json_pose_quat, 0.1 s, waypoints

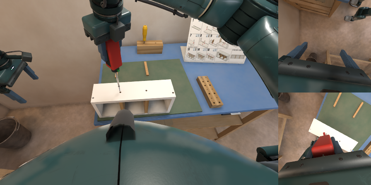R 442 47 1159, 14 12 -98, 63 -77 -1, 42. L 457 402 1009, 1 -1 -100, -100 2 -1, 110. Base. Head -6 54. Camera 102 -7 1406, 59 -6 -81, -10 -99 0
{"right": {"position": [0.442, 0.047, 1.159], "rotation": [0.034, -0.938, -0.334, -0.085], "gripper": 0.042}, "left": {"position": [0.457, 0.402, 1.009], "rotation": [0.002, 0.701, -0.713, 0.008], "gripper": 0.110}, "base": [0.000, 0.000, 0.000], "head": [-0.102, 0.942]}

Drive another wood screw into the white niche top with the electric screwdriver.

{"right": {"position": [0.441, 0.045, 1.152], "rotation": [0.032, -0.939, -0.332, -0.080], "gripper": 0.032}, "base": [0.000, 0.000, 0.001], "head": [-0.087, 0.937]}
